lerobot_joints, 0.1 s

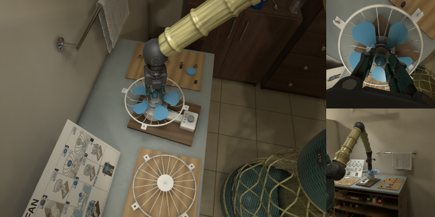R joints 139 5 9 94 -13 -46 86, 806 -194 189, 0 1 -100, -96 -27 -1, 36. Torso joints 608. Base. Camera 721 311 939, 5 -50 -86, -99 -16 4
{"j1.pos": 139.1, "j2.pos": 5.5, "j3.pos": 8.6, "j4.pos": 93.8, "j5.pos": -13.1, "j6.pos": -46.4, "j7.pos": 86.1, "grip.pos": 32, "t1.pos": 608.1, "forward.pos": 0.0, "left.pos": 0.0, "turn_left.pos": 0.0}

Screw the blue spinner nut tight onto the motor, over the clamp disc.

{"j1.pos": 137.9, "j2.pos": 10.8, "j3.pos": 14.1, "j4.pos": 93.7, "j5.pos": -23.0, "j6.pos": -48.3, "j7.pos": 65.4, "grip.pos": 32, "t1.pos": 608.3, "forward.pos": 0.0, "left.pos": 0.0, "turn_left.pos": 0.0}
